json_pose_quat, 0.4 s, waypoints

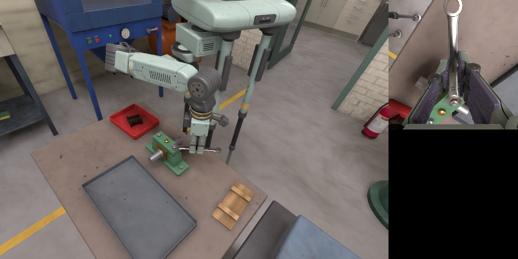R 410 435 104, -1 -1 -100, 55 84 -1, 13. Base. Camera 688 808 620, -42 -60 -69, -86 50 8
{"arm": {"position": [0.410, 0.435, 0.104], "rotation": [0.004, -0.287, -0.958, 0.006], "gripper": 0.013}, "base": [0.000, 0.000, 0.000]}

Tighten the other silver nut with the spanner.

{"arm": {"position": [0.441, 0.462, 0.105], "rotation": [-0.002, -0.526, -0.850, 0.001], "gripper": 0.000}}
